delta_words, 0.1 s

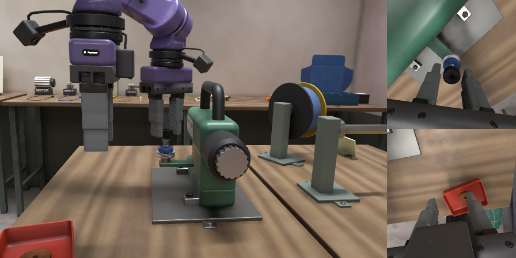R -122 98 428, 0 100 0, 14 0 -99, 48. L -51 129 649, 0 100 0, -74 0 -67, 35. Base. Camera 262, 1 19 98, 100 -3 0

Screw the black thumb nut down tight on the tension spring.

R right 0 L right 0 cw 3 B500500500
